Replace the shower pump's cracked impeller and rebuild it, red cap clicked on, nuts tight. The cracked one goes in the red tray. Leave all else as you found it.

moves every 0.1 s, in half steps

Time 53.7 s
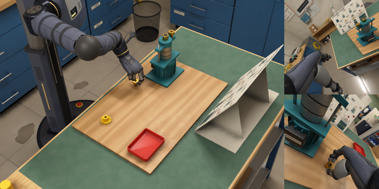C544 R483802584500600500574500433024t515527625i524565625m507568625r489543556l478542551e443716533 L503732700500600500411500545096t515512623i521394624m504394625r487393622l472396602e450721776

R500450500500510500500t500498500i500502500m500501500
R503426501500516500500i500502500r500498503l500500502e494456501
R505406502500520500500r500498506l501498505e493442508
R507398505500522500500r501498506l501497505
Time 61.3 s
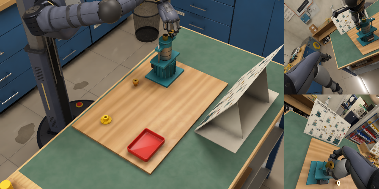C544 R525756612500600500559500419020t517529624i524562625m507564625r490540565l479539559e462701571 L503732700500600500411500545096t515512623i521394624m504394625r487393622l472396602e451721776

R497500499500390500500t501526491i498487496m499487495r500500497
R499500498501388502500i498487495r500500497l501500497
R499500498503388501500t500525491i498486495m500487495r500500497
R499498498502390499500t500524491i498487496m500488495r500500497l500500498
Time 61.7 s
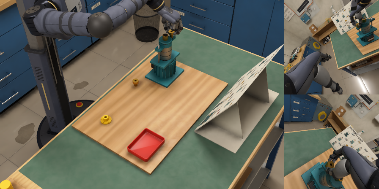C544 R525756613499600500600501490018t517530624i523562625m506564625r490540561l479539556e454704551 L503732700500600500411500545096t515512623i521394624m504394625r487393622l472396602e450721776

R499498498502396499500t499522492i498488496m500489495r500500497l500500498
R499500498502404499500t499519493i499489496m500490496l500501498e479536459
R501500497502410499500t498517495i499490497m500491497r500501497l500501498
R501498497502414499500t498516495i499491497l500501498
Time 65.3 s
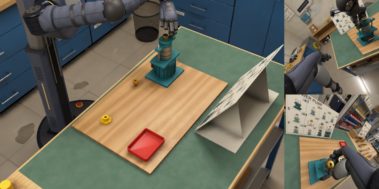C544 R525756612500600500526500403019t514529624i523563625m506563625r490540560l479540554e465706579 L503732701500600500411500545096t515512623i521394624m504394625r487393622l472396602e450721776

R499500498500394500500t503519494i499490497r500501497l500500498
R500498500501388502500i499491497m500492497l500501498e465486401
R502500499501388502500t502518494m500493497
R500500500502390499500t501518494r500501499l500501499
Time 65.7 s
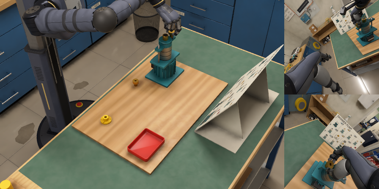C544 R525756612499600500589500454019t516529624i523563625m506562625r490541557l479541552e459703559 L503732700500600500411500545096t515512623i521394624m504394625r487393622l472396602e451721776

R501500502502390499500t501518495l500501499e458520414
R501500502502390499500r500501499
R498500501502398499500m500494498r499501499e467520445
R498500501502406499500
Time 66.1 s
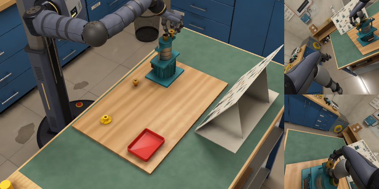C544 R525756612500600500595500531019t515529624i523564625m506563625r490542556l478542551e451708543 L503732700500600500411500545096t515512623i521394624m504394625r487393622l472396602e451721776

R501500502500412500500
R501500502500414500500
R501498502502414499500t500517495r500501499
R501498502500408500500e531572534
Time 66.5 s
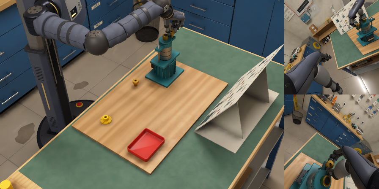C544 R525755612500600500557500582019t515529624i523564625m506563625r490543556l478542551e451717542 L503732700500600500411500545096t515512623i521394624m504394625r487393622l472396602e451721776

R499500503499402498500t500516495i499492498e540570556
R498500501502420499500t500508498i500496499m500497499
R498500501500452500500t500499500i500501500m500501500r500499500
R498500501498502501500t500498500i500502500m500502500
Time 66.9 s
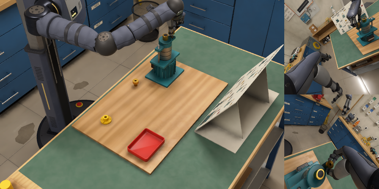C544 R525756612500600501513499599022t515527625i524565625m506563625r490542556l478542551e458726552 L503732700500600500411500545096t515512623i521394624m504394625r487393622l472396602e451721776

R498500501498558501500t500498500i500503500m500503500
R497500499498590501500t500498500i500503500m500504500
R497500499500594500500
R498500501499592498500t501499500
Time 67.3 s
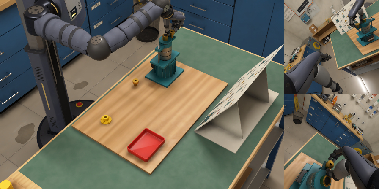C544 R525756612500600500569501572028t515525624i524568625m506567625r490542556l478542551e452724543 L503732700500600500411500545096t515512623i521394624m504394625r487393622l472396602e450721776

R499500503500592500500i500501500m500502500r500500501l500499501
R501500502500592500500r500500503
R500500500500598500500r500499504l501498505
R500500500500606500500r500498507l500499504
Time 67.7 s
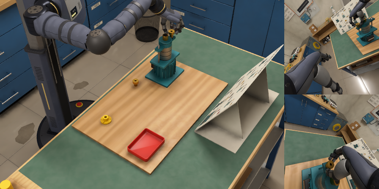C544 R525756612499600500600501508029t515524624i524568625m506569625r490541560l478540554e452717544 L503732700500600500411500545096t515512623i521394624m504394625r487393622l472396602e450721776

R500498500500610500500r500499505l500499503
R501498502500610500500r500500504l500500502
R501500502498610501500r500500502e545486592
R500502500496612502500r500500502l501500502e536458601
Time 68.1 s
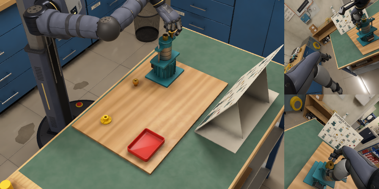C544 R525756612500600501574501432029t515524624i524568625m506569625r490540565l478540557e461714559 L503732700500600500411500545096t515512623i521394624m504394625r487393622l472396602e450721776

R498502501499612503500e526436608
R498498501498610501500t500501500i500499500m500499500r500500501l501499502e520454609
R498496501498588501500t500505500i500495500m500495500
R498498501498552501500
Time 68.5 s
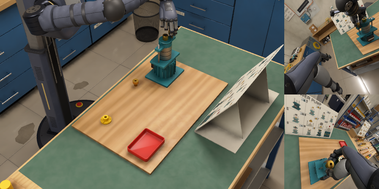C544 R525755613500600500511500401024t516527624i524566626m506567626r490540566l479539559e465705580 L503732701500600500411500545096t515512623i521394624m504394625r487393622l472396602e451721776

R499500498501494502500t499505500i500495500m500495500
R499500498501434502500t500502499i500499499m500499499e484480443
R499498498500400500500t500508498i499496499m500496498r500500498l500501499
R497498499500390500500t501515495i499494498m500494497r500500497l500500497
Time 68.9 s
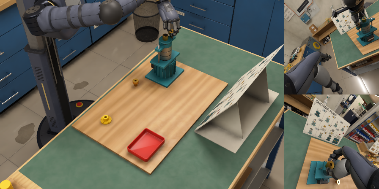C544 R525755613500600500558500418020t517529624i524564625m506565625r490540565l479539558e463703571 L503732700500600500411500545096t515512623i521394624m504394625r487393622l472396602e450721776

R497500499500390500500t500516495m500494497l501500497e462494400
R498500496502390499500t499516495i499492498m500492497r500500497l501501497
R498498496502388499500r500500497l501501498e457518407
R499498498502388499500l500500498
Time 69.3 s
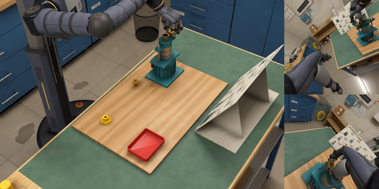C544 R525756613500600500599500488019t517530624i524563625m506565625r490540561l479540555e455704551 L503732700500600500411500545096t515512623i521394624m504394625r487393622l472396602e450721776

R501498497502396499500r500500497l500500498e467526440
R501498497502406499500e474520457
R501498497502412499500i499493498m500493498r500501497l500501498
R503498496502414499500
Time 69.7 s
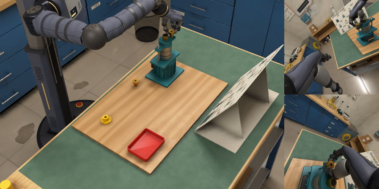C544 R525756612499600499584501555019t516530624i524563625m506564625r490541558l479540552e450710542 L503732700500600500411500545096t515512623i521394624m504394625r487393622l472396602e451721776

R503498496502414499500
R504498498502412499500t499516495r500501499l500501499e526562525
R504498498500406500500e538576548 Le502502499
R504498498502410499500t499511497i499496498m500495498
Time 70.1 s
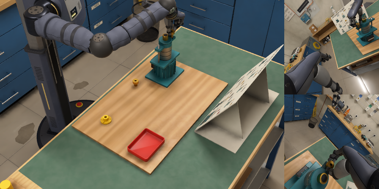C544 R525756612500600499531501595019t517530624i524563625m506564625r490542557l478541551e454723546 L503732700500600500411500545096t515512623i521394624m504394625r487393622l472396602e451721776

R503500501503438501500t500503500i500499500m500499500l500499500
R503500501500480500500t500499500i500501500m500501500r500499501l500499501
R502498499500536500500t499498500i500502500m500503500
R502500499500580500500t499498499i500504500m500505500
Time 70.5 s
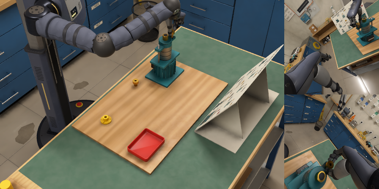C544 R525755612500600500533500594024t517527625i524565625m506566625r490541558l478540552e456726549 L503732701500600500411500545096t515512623i521394624m504394625r487393622l472396602e451721776

R499500498500594500500m500503500
R497498499500594500500
R499500503500592500500
R500500504502592499500t499499500i500501500r500500502l501500502
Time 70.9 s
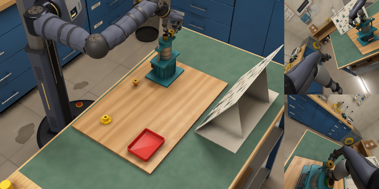C544 R525755612500600499586500550027t517526624i524567625m506569625r490541558l478540552e451720542 L503732700500600500411500545096t515512623i521394624m504394625r487393622l472396602e451721776

R501500502502594499500r500500504l500500503
R500500500501602502500t498499501i500501500r500499504l500499503
R500500500501608502500r500498503
R501498502498610501500r500499503l500500502
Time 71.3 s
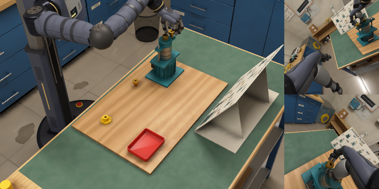C544 R525756612500600501597500476029t515525625i524568625m506569625r491539563l478539556e455715548 L503732700500600500411500545096t515512623i521394624m504394625r487393622l472396602e451721776

R501500502498612501500l500500502
R501500502498612501500e539480594
R498502501499612503500r500501502l501499503e533458604
R497500499499612503500e523450607
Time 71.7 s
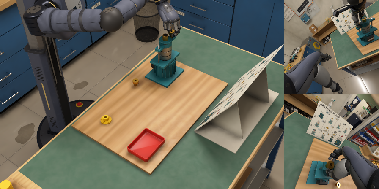C544 R525756612500600501547501412029t515525625i524568625m506569625r491540565l479539559e463709568 L503732700500600500411500545096t515512623i521394624m504394625r487393622l472396602e451721776

R497498499498600501500t500506500i500495500m500495500e518474596
R498496501498566501500
R500498500498534501500t500505500i500495500m500495500
Rt501505498i499498499m500499499
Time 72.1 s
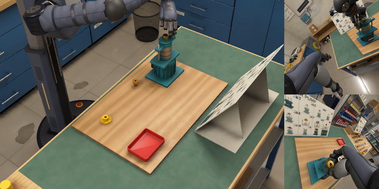C544 R525755612500600499505499400022t514528625i524565626m506565626r491540566l479539560e466707582 L503732700500600500411500545096t515512623i521394624m504394625r487393622l472396602e450721776

Rt502512496i499496498m500496497r499500497l500501498
Rt503519494i498494498m500494497l501500497
Rt503518495r500500497l501500497
R499500498500488500500i499493498m499494498r500500497l501500497
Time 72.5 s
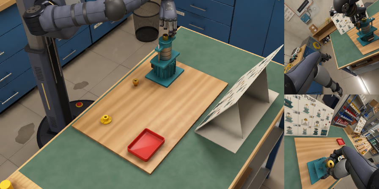C544 R525755613500600499507499400020t514530624i523565625m506564624r490540563l479539556e466707583 L503732701500600500411500545096t515512623i521394624m504394625r487393622l472396602e450721776

R501498497502446499500t503516495i499492498r500500497e489482452
R501498497502408499500m500493498r500500497l500500498e472456420
R501500497500392500500r500500497l500500498
R501500497501388502500
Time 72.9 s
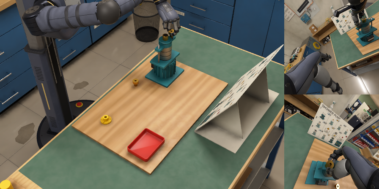C544 R525755612500600500567500426019t516530624i523565625m506563625r490540559l479539554e461701568 L503732700500600500411500545096t515512623i521394624m504394625r487393622l472396602e451721776

R502500499501388502500t501517495m500495498r500501498l500501498
R502500499502388499500
R500500500502388499500
R501500502502392499500r500501499l500501499e466530434
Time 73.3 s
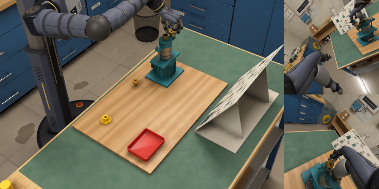C544 R525755612499600499600501500019t516530624i523565625m506564625r490541558l479540552e453705548 L503732700500600500411500545096t515512623i521394624m504394625r487393622l472396602e450721776

R501500502502400499500
R501500502502408499500
R501500502502412499500t501516495r499501499l500501499
R501500502502414499500
